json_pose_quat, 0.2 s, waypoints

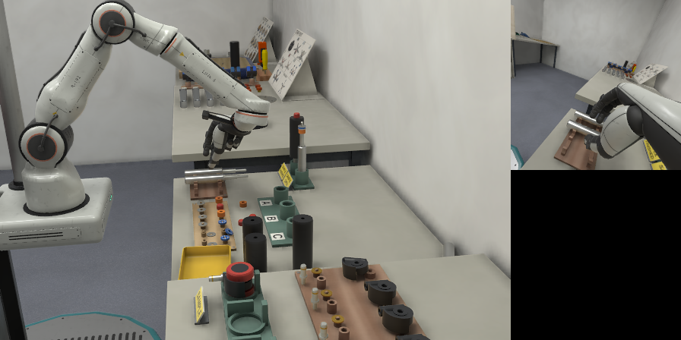R 488 189 121, -34 26 -90, 0 96 27, 38, tips 21 37 177, 34 96 178, 9 96 178, -14 57 94, -30 56 85. Base. Camera 428 -1482 701, 11 93 -35, 99 -12 -3
{"arm": {"position": [0.488, 0.189, 0.121], "rotation": [0.173, 0.025, -0.975, -0.135], "gripper": 0.038, "thumb": [0.021, 0.037, 0.177], "index": [0.034, 0.096, 0.178], "middle": [0.009, 0.096, 0.178], "ring": [-0.014, 0.057, 0.094], "little": [-0.030, 0.056, 0.085]}, "base": [0.000, 0.000, 0.000]}

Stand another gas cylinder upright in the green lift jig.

{"arm": {"position": [0.480, 0.218, 0.098], "rotation": [0.216, 0.035, -0.964, -0.153], "thumb": [0.021, 0.037, 0.176], "middle": [0.009, 0.096, 0.177], "ring": [-0.014, 0.057, 0.093]}}
